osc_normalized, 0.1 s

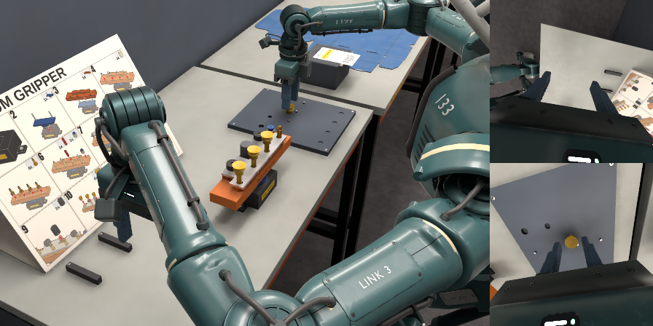R 509 -315 37, 0 0 -100, 1 -100 0, 39. L 435 362 171, 1 1 -100, 100 -2 1, 76. Base. Camera 76 758 699, 37 -71 -60, -89 -46 0

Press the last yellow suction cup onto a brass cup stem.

[-0.004, -0.001, -0.036, 0.000, 0.000, 0.000, 0.29, 0.000, 0.000, 0.000, 0.000, 0.000, 0.000, -0.38, 0.000, 0.000, 0.000]
